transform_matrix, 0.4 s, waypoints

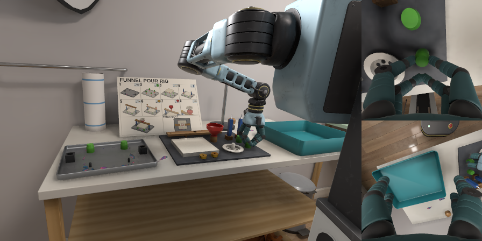R 441 -209 289, 0 0 -100, 0 100 0, 112, tips 19 -66 131, 19 66 131, -19 66 131, -19 -66 131. L 418 54 38, 0 0 -100, 8 -100 0, 18, tips 19 18 129, 19 -17 130, -19 -4 126, -19 6 126. Base. Camera -390 389 338, 96 -4 -26, -3 -100 6
right matrix: -1.000 0.000 -0.002 0.441 0.000 1.000 0.000 -0.209 0.002 0.000 -1.000 0.289; gripper: 0.112; thumb: 0.019 -0.066 0.131; index: 0.019 0.066 0.131; middle: -0.019 0.066 0.131; ring: -0.019 -0.066 0.131
left matrix: 0.997 0.079 -0.003 0.418 0.079 -0.997 0.001 0.054 -0.003 -0.002 -1.000 0.038; gripper: 0.018; thumb: 0.019 0.018 0.129; index: 0.019 -0.017 0.130; middle: -0.019 -0.004 0.126; ring: -0.019 0.006 0.126
base: 0.000 0.000 0.000

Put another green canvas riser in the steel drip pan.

right matrix: -1.000 0.000 -0.002 0.441 0.000 1.000 0.001 -0.209 0.002 0.001 -1.000 0.289
left matrix: 0.974 0.224 -0.002 0.400 0.224 -0.974 0.001 0.099 -0.001 -0.002 -1.000 0.089; gripper: 0.003; thumb: 0.019 -0.010 0.115; index: 0.019 0.025 0.101; middle: -0.019 0.025 0.104; ring: -0.019 -0.023 0.105
